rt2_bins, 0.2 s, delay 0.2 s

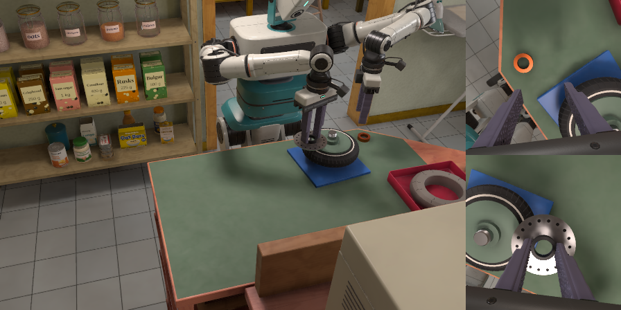R 490 -57 157, 0 0 -100, 30 -95 0, 38. L 387 180 131, 0 -1 -100, 92 -40 0, 66. Base. Camera 1494 -623 965, -75 24 -62, 29 96 1

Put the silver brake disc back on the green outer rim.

0 117 156 126 128 128 128 200 123 139 102 128 129 125 124 128 128 128
